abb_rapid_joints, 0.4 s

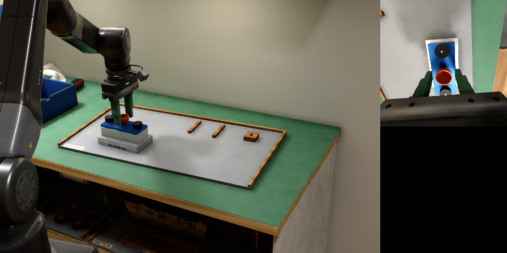R joints -9 49 71 0 60 110, 645 29 96, 0 0 -100, -98 20 0, 46. Torso joints 467. Camera -561 -582 720, 85 29 -44, 30 -95 -4
MoveAbsJ [-9.1,49.5,70.7,0.2,59.6,110.5], vmax, fine, tool0;
g_MoveTo 46.1;
Set_torso [467.4];

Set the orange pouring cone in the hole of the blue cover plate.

MoveAbsJ [-9.1,46.3,69.8,0.2,63.8,110.5], vmax, fine, tool0;
g_MoveTo 86.1;
